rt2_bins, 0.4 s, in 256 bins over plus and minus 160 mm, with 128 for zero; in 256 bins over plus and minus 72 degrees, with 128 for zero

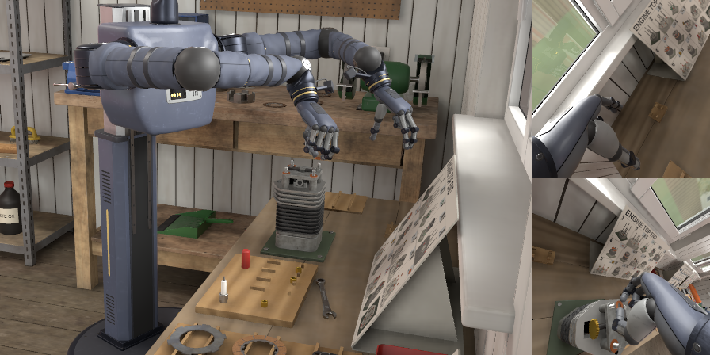R 522 55 197, -2 -17 -99, 99 -15 0, 4, tips 18 33 107, 19 60 108, 7 44 68, -10 41 61, -21 40 55. L 555 331 208, -1 0 -100, -100 4 1, 94, tips 15 8 124, 24 -101 125, 6 -101 125, -10 -41 66, -21 -39 60. Base. Camera 1395 -1182 608, -61 74 -29, 76 65 4

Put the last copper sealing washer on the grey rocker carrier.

0 128 129 124 128 128 127 253 128 128 128 128 128 128 128 128 128 128 128 128 128 128 128 128 128 128 128 128 128 6 128 128 128 128 128 128 128 128 128 128 128 128 128 128 128 128 128 128
